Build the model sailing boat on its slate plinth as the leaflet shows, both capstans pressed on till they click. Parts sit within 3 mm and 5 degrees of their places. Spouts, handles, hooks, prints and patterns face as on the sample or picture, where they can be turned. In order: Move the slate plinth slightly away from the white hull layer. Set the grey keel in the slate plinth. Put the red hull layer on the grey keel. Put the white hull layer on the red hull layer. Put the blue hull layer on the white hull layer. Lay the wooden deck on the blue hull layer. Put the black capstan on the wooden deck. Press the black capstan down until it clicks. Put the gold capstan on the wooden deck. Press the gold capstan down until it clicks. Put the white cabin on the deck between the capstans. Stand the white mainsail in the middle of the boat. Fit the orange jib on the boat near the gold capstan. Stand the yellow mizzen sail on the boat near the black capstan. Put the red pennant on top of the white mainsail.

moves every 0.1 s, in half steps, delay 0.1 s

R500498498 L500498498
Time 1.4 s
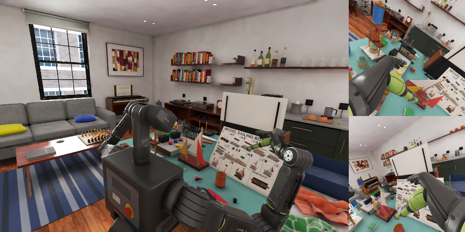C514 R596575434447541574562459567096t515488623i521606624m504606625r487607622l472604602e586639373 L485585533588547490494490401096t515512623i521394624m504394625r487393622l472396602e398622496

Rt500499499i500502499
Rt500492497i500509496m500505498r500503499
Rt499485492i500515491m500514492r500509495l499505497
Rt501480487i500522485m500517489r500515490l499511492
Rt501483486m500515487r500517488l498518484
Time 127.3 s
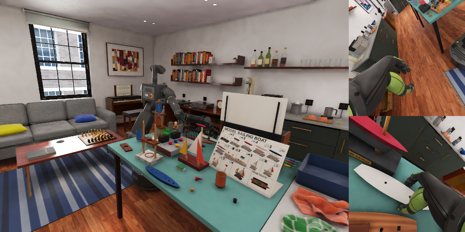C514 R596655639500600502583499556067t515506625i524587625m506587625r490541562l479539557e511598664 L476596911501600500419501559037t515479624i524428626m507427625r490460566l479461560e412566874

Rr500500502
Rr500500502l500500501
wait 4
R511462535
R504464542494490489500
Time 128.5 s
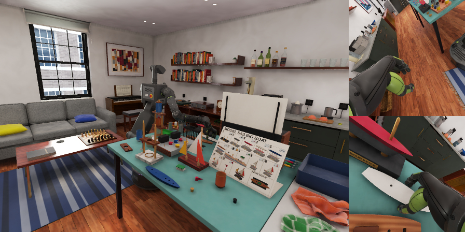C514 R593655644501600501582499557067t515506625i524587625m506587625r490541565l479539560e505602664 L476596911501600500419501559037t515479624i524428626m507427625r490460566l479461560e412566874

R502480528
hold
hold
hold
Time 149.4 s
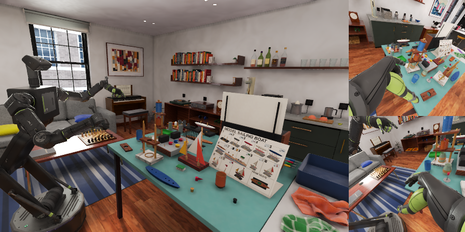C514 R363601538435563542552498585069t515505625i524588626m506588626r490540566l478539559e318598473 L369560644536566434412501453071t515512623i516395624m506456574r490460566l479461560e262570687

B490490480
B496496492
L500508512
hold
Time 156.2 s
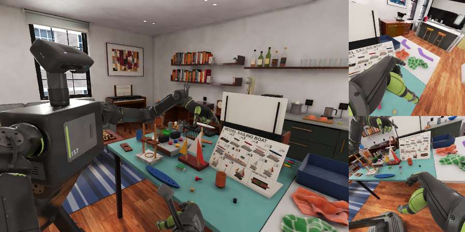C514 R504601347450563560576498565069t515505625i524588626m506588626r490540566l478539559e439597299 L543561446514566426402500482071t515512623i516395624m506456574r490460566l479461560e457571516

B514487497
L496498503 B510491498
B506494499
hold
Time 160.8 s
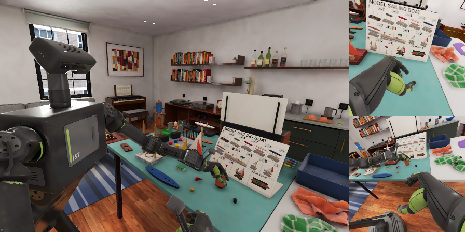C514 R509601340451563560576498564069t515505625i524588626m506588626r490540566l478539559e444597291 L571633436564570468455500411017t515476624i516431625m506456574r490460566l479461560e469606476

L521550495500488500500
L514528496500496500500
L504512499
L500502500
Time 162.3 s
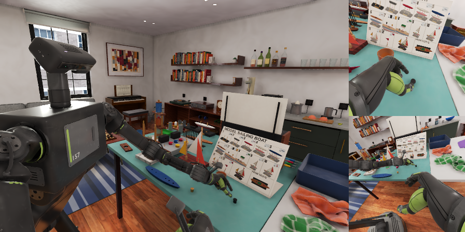C514 R509601340451563560576498564069t515505625i524588626m506588626r490540566l478539559e444597291 L576645435566570475464500407018t515477624i516430625m506456574r490460566l479461560e472607466

L510516498
L516528496
L519534493
L517532493500498500500
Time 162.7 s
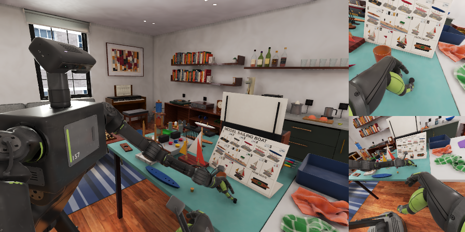C514 R509601340451563560576498564069t515505625i524588626m506588626r490540566l478539559e444597291 L579650434566571475464500407018t515477624i516430625m506456574r490460566l479461560e473607462

L512522496
L506508499
hold
hold
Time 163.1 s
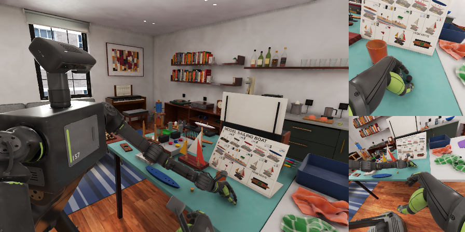C514 R509601340451563560576498564069t515505625i524588626m506588626r490540566l478539559e444597291 L582654433567571476465500406018t515477624i516430625m506456574r490460566l479461560e475607457

L496498501
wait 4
L496498501
hold
hold
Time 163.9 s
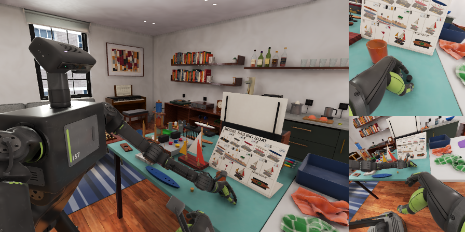C514 R509601340451563560576498564069t515505625i524588626m506588626r490540566l478539559e444597291 L582655433566571475465500406018t515477624i516430625m506456574r490460566l479461560e475607457

hold
Lt500496500i500503500
hold
Li500503500
Lt500497500i500504500
Lt500497500
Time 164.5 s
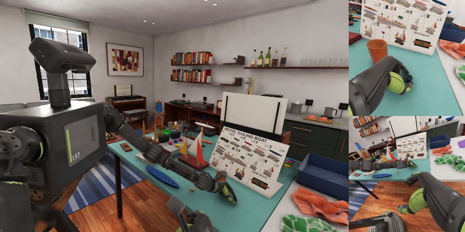C514 R509601340451563560576498564069t515505625i524588626m506588626r490540566l478539559e444597291 L582655433566571476465500406013t515473624i516433625m506456574r490460566l479461560e475607457

Lt500497500i500504500
Lt500497500i500504500
Lt500497500i500504500
Lt500497500i500504500
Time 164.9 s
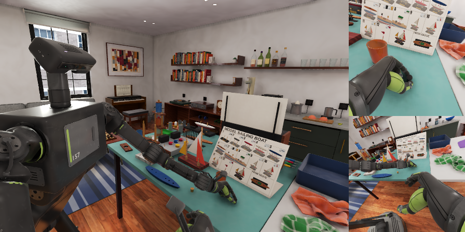C514 R509601340451563560576498564069t515505625i524588626m506588626r490540566l478539559e444597291 L582655433566571476465500406008t515470624i516438625m506456574r490460566l479461560e475607457

Lt500502500i500502500
Lt500497499i500504499r500500499l500500499
Lt500494498i500505498m500500497r500500497l500500497
Ll501500497
Lt501493499i501505499m500500497r500500497
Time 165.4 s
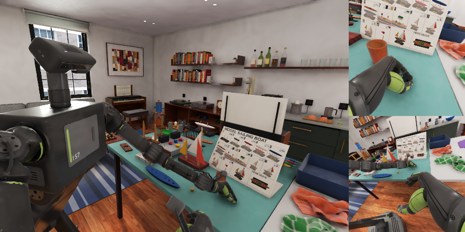C514 R509601340451563560576498564069t515505625i524588626m506588626r490540566l478539559e444597291 L582655433566571476465500406006t515469624i516440625m506456574r490460565l478461559e475607457

Lm500500497r500500497l501499497
Lm500500497r500500497
Lt500494499i501507498m500500497r500500497
R493500497498502500500 L498490500t500493498m500500497r500500497l500500498
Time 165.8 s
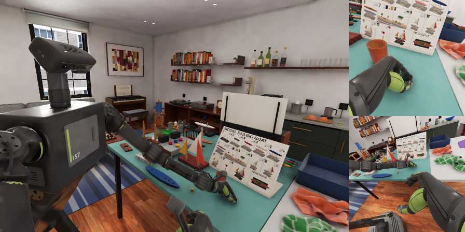C514 R509601340451563560576498564069t515505625i524588626m506588626r490540566l478539559e444597291 L582655433566571476465500406005t515468624i516440625m506456570r490460562l479460555e475607457

R488502490498506498500 L498478500i501508497m500500497l500500498
R476508475493512497500 L496456499t501492498m500500497r500499498l500500498
R463514459489518496500 L495428497i501508498m500500497l500499498e509486521
R453520447485524494500 L494410485t501491498m500500497r500499498e515480518
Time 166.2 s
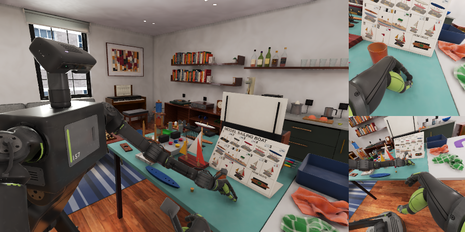C514 R506602337454565561579499561069t515505625i524588626m506588626r490540566l478539559e439598288 L581650433566571476465500406004t515468624i516441625m506456566r490460559l479460553e474606458

R446524438483528495500 L491402469i501509498m500499498r499499498
R441526432483530495500 L490396459t501490497i502511496l500499499
R441526434483530493500 L489396457t501489497i502512496m500499499r499499499
R443528434483530493500 L489396455t501488496i502513495r500498499e527470478
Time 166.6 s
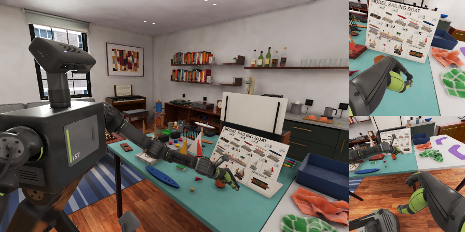C514 R496608324470574560590502543069t515505625i524588626m506588626r490540566l478539559e419599278 L580630427567571476465500406003t515467624i516441625m506455563r490459557l478459552e477603460

R443526436483530493500 L489400457t501487496e531464475
R446526440483530495500 L490400459
R449524447483526497500 L490400459
R459520458487520496500 L490396459500498500500
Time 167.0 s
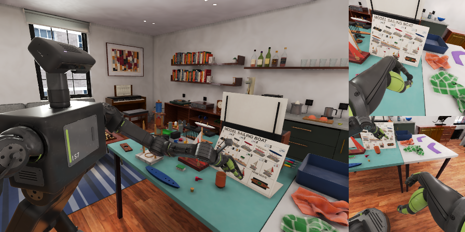C514 R485614309488582555598501521069t515505625i524588626m506588626r490540566l478539559e394594271 L578608417566571476465500406003t515467624i516442625m506455563r490457556l478458551e483596455

R471512472491514497500 L489398457
R484506486 L489400457e528444459
R493502497498502500500 L490400459e526440460
L490402461e523438456
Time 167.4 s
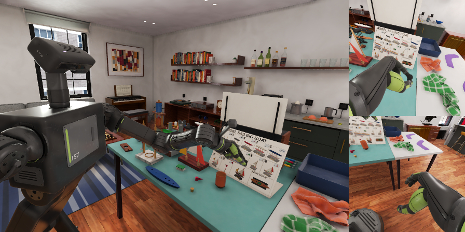C514 R479618302496586550600499509069t515505625i524588626m506588626r490540566l478539559e383592271 L575586407567571476466500406003t515467624i516442625m506455563r490457556l478458551e489586446

L491410465e518440457
L491424471502500500500
L493448481
L495474493
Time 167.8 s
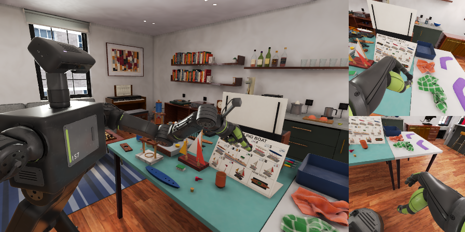C514 R479618302496586550600500509069t515505625i524588626m506588626r490540566l478539559e383592271 L574567399566571477466501406003t515467624i516442625m506455563r490457556l478458551e493573438

L498488500
hold
hold
hold
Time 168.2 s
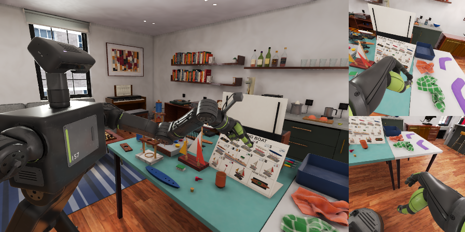C514 R479618302496586550600500509069t515505625i524588626m506588626r490540566l478539559e383592271 L574563398566571477466501406003t515467624i516442625m506455563r490457556l478458551e493571436

hold
hold
R498496502 L499498504
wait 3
B500501502
B498505508
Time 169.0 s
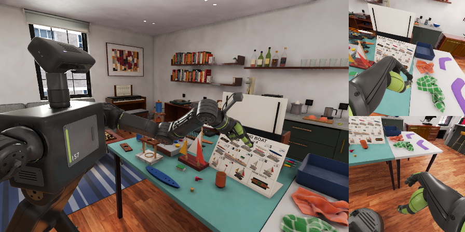C514 R479618302496586550600500509069t515505625i524588626m506588626r490540566l478539559e383592271 L574563398567571477466501406003t515467624i516442625m506455563r490457556l478458551e493571436

B495512518
B491519528
R497494509 B488525537
B485529544
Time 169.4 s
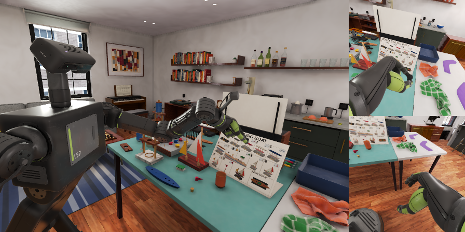C514 R482618310493586550599500514069t515505625i524588626m506588626r490540566l478539559e388591275 L572563410568571480471501404003t515467624i516442625m506455563r490457556l478458551e490571446

B483534552
B480539560
B478543566
B476547571
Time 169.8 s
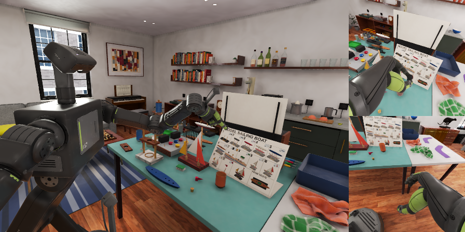C514 R489618340485586548596500529069t515505625i524588625m506588626r490540566l478539559e401591291 L562563453570571491486501401003t515467624i516442625m506455563r490457556l478458551e476571475

B474549575
B473550577
B472552581
B472553581
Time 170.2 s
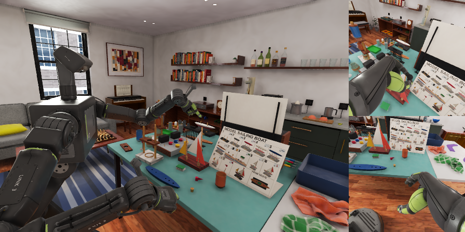C514 R491618385475586544587500550069t515505625i524588626m506588626r490540566l478539559e416591316 L537564512570571506508501400003t515467624i516442625m506455563r490457556l478458551e447571513

B472552580
B472551579
B473550577
B475548573
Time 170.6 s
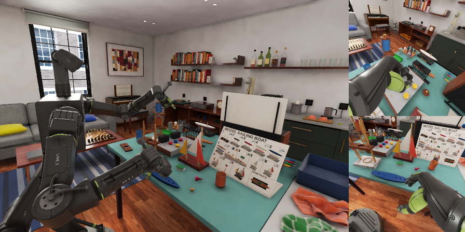C514 R481618432465586536572500570069t515505625i524588626m506588626r490540566l478539559e425591348 L495564566566571523532501405003t515467624i516442625m506455563r490457556l478458551e408571546

B476545569
B478541564
B481538558
Lt501486496 B484533550
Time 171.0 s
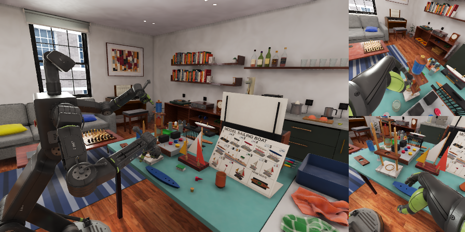C514 R463618470458586528556500583069t515505625i524588626m506588626r490540566l478539559e427591376 L448564604560571537552501414003t515467624i516442625m506455563r490457556l478458551e368571565

B486528542
B489522533
B493516524
B496510515
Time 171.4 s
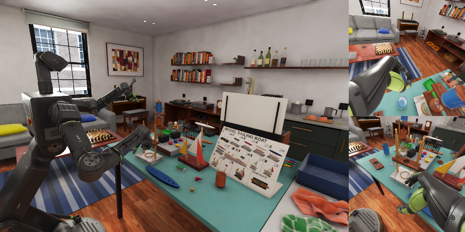C514 R448618491455587522544500590069t515505625i524588626m506588626r490540566l478539559e425591393 L415564622555571544563500422003t515466624i516442625m506455563r490457556l478458551e341571573

hold
hold
hold
hold
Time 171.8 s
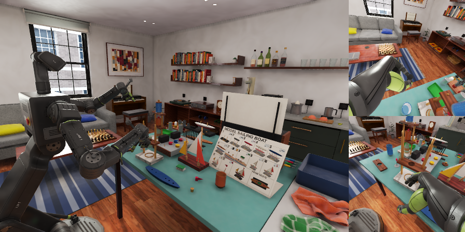C514 R445618495454586521542500591069t515505625i524588626m506588626r490540566l478539559e424591397 L409564625554571546565501424003t515466624i516441625m506455563r490457556l478458551e336571575

hold
hold
hold
hold
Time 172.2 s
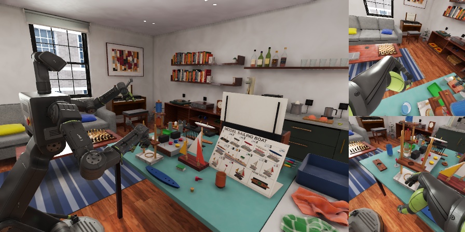C514 R445618495454586521542500591069t515505625i524588625m506588626r490540566l478539559e424591397 L409563625553571546565501424003t515466624i516441625m506455563r490457556l478458551e336571575

L498498498
hold
R498498498t500499500i500501500m500501500
R504502497497502496500
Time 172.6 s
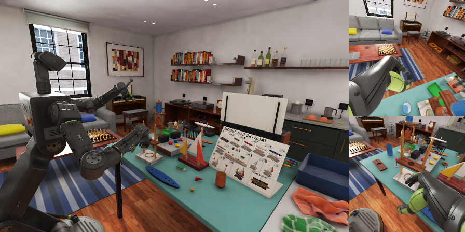C514 R446618495454586521542500591069t515505625i524588626m506588626r490540566l478539559e424591397 L410563625553571546565501424003t515466624i516441625m506455563r490457556l478458551e336571575

R515508492495504493500
R534516485492508487500
R549526478489512483500
R563534474487516480500
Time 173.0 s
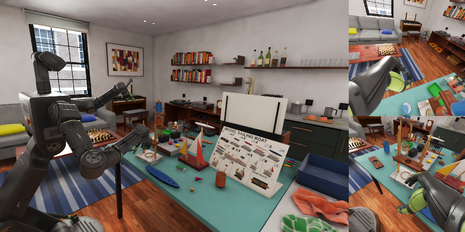C514 R450621493460589519545501589070t515504625i524589626m506589626r490540566l478539559e424590396 L409563625553571546565501424003t515466624i516441625m506455563r490457556l478458551e336571575

R570538471484518476500
R572538469484518474500
R572540471484518472500 L496498501
R570540471482518473500
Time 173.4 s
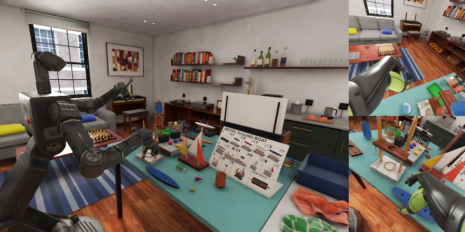C514 R466629487477596513556502583070t515504625i524589626m506589626r490540566l478539559e425589395 L409563625553571546565501424003t515466624i516441625m506455563r490457556l478458551e336571575

R570540471484518474500
R561542474486516478500
R544544481489512483500
R523536490494506489500
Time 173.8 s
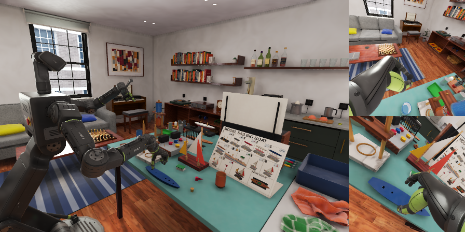C514 R482639480496600503566501575070t515504625i524589626m506589626r490540566l478539559e426590397 L409563625553571546565501424003t515466624i516441625m506455563r490457556l478458551e336571575

R505526495
R498512498
hold
R496498501500500500500
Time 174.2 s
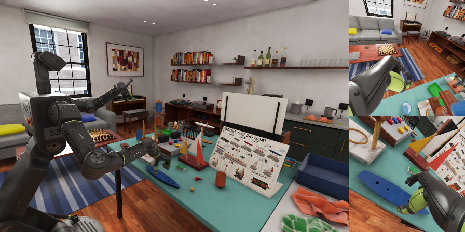C514 R485646479500600500568499573070t515504625i524589626m506589626r490540566l478539559e425593399 L409563625553571546565501424003t515466624i516441625m506455563r490457556l478458551e336571575

hold
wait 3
R498494500
hold
hold
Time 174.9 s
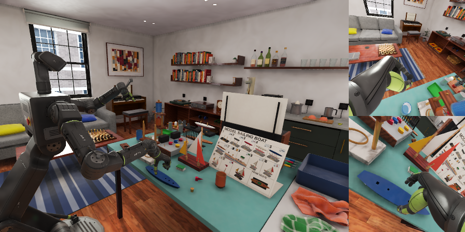C514 R485645479500600500568500573070t515504625i524589626m506589626r490540566l478539559e425593399 L409563625553571546565501424003t515466624i516441625m506455563r490457556l478458551e336571575

hold
R496506499
R494516501
R492528501
R494534501
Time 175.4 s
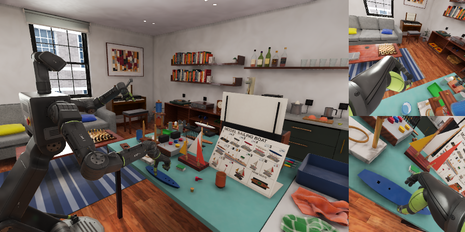C514 R485648479500600500568500573070t515504625i524589626m506589626r490540566l478539559e425594399 L409563625553571546565501424003t515466624i516441625m506455563r490457556l478458551e336571575

R496530501
R498520500
R496510499
hold
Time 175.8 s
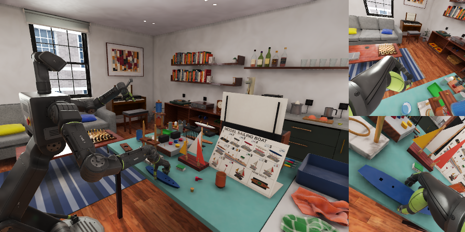C514 R485654480500600500568500573070t515504625i524589626m506589626r490540566l478539559e423597401 L409563625553571546565501424003t515466624i516441625m506455563r490457556l478458551e336571575

hold
R498496500
Rt500504500i500495500m500495500
hold
Rt500504500
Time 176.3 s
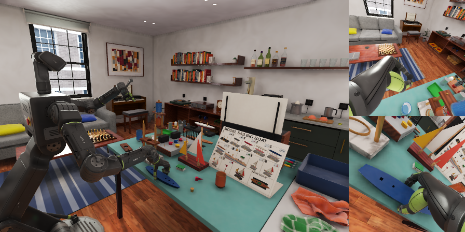C514 R484655479500600500568500573066t515506625i524587626m506587626r490540566l478539559e423597401 L409563625553571546565501424003t515466624i516441625m506455563r490457556l478458551e336571575

Rt500504500i500495500m500495500
Rt500504500i500495500m500494500
Ri500495500
Rt500504500i500495500m500494500
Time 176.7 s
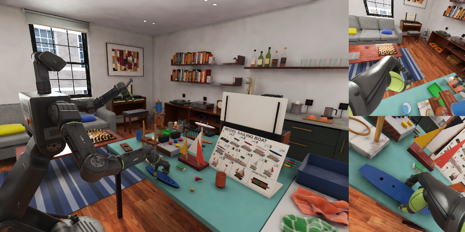C514 R484655479500600500568500573056t515510625i524581626m506581626r490540566l478539559e423597401 L409563625553571546565501424003t515466624i516441625m506455563r490457556l478458551e336571575

Rt500500499i500499500m500499499
Rt500508500i499497500m500496499r500500499
Rt501517498i499494499m500493498r500500497l501500498
Rt501522498i499491499m500490498
Rr500500497l501501497
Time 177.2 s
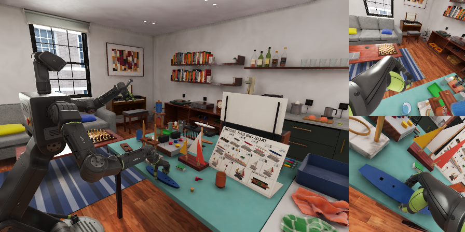C514 R485655479500600500568500573053t515512624i524579625m506579625r490540564l479539558e423597401 L409563625553571546565501424003t515466624i516441625m506455563r490457556l478458551e336571575

Rt501521497i499488498m500488497r500500497
Rl501500498
Rr500500497l500500498
R498494500i499489499l500500498
R498484500
R496470501r500501497l500501498
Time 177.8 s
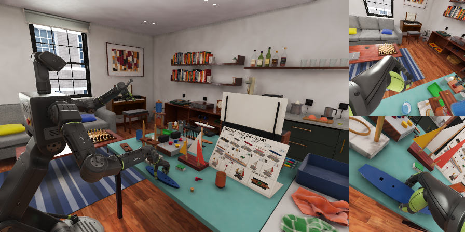C514 R484655479500600500568500573052t515512624i524579625m507578625r490540560l479540554e423597401 L409563625553571546565501424003t515466624i516441625m506455563r490457556l478458551e336571575

R490448504
R482430513500498500500
R459434533500494500500t501522497r500501499l500501498
R437446552500490500500
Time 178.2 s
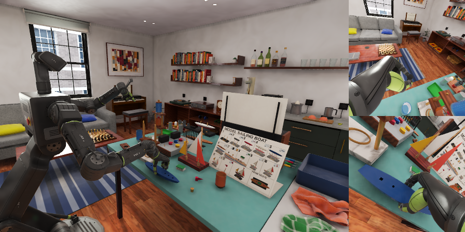C514 R483645481500600500568500573052t515512624i524579626m507578625r490541557l479541552e425593399 L409563625553571546565501424003t515466624i516441625m506455563r490457556l478458551e336571575

R427456562500490500500
R423458565500490500500m499489498r499501499
R423460563500490500500
R423460563500490500500
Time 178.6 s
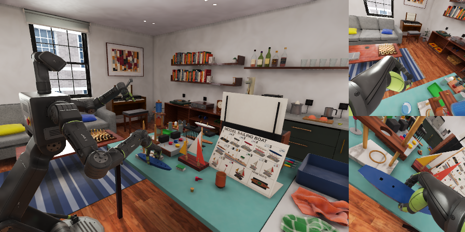C514 R469635493500600500563499578052t515512625i524579626m507578625r490542557l478542551e427594403 L409564625553571546565501424003t515466624i516441625m506455563r490457556l478458551e336571575

R425460562500490502500
R425460562500490502500 Lt502486495i502511496
R423458565500488500500
R423458565500488500500
